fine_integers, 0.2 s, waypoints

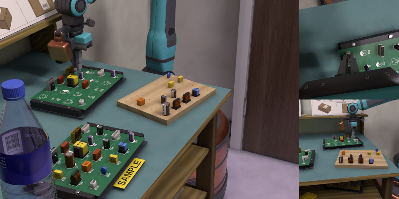R 518 -17 888, 0 0 -100, -21 98 0, 8. Camera 1655 1109 1582, -72 -52 -46, -58 82 -2
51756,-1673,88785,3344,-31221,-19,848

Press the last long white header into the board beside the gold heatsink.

51809,-1592,88766,3343,-31216,-20,2348
